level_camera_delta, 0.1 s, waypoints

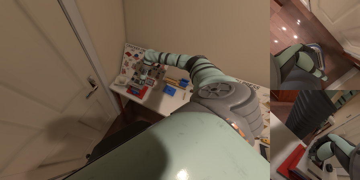R 64 567 431, 0 100 0, -49 0 -87, 18, tips 13 24 104, 18 53 105, 4 54 105. L -261 945 -20, 34 51 79, 25 -86 44, 81, tips 13 10 103, 18 -89 104, 3 -90 105. Base. Head -29 57. Camera 1563, 0 84 54, 100 0 0

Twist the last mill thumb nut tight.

R499500499500568500485t501512497i500491498m500495499 L501500499500500500500t500500500 B501501500 E500498
